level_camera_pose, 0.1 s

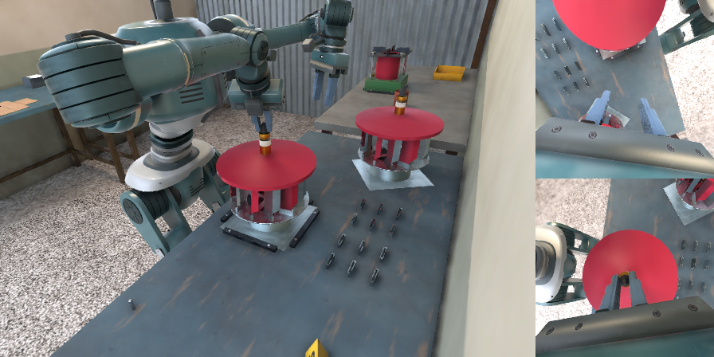R -26 285 704, 8 90 42, 98 0 -19, 16. L 134 279 863, -16 98 -8, -41 0 91, 50. Base. Camera 561, -3 52 85, 100 6 0
R494571426508590542598500481016 L534570466484598492459500591050 B500500500

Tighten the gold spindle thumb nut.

R494571426508590542598500481000
